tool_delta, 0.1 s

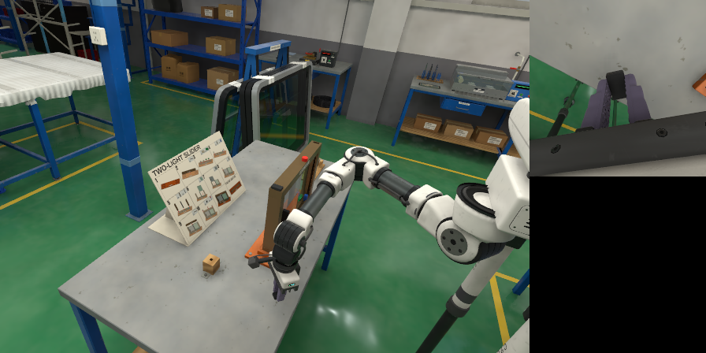R 106 742 559, -1 100 0, -33 0 94, 19. Base. Camera 804, 5 53 85, 100 -9 0

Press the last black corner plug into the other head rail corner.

R484524451500500507481 B500500500
